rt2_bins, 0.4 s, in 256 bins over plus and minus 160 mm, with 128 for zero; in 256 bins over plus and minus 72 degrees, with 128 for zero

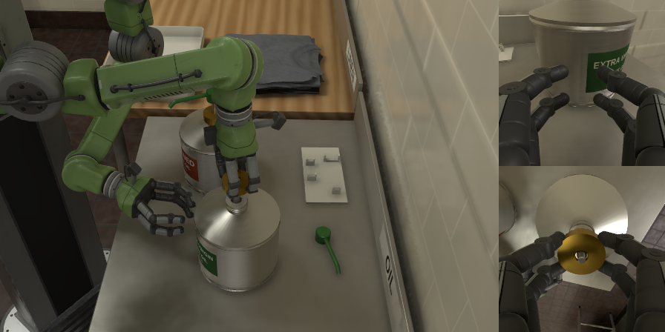R 470 164 240, 1 0 -100, 84 -54 0, 34, tips 19 -25 145, 18 25 145, -18 25 145, -18 -26 145. L 350 127 85, 94 29 -17, 30 -95 0, 30, tips 19 23 147, 18 -23 147, -18 -23 146, -18 23 146. Base. Camera 939 -363 938, -47 56 -68, 77 64 0

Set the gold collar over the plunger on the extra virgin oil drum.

0 129 128 111 128 128 128 217 128 128 128 128 128 128 128 128 128 128 128 128 128 128 128 128 128 128 195 128 128 128 128 128 128 128 128 128 128 128 128 128 128 128
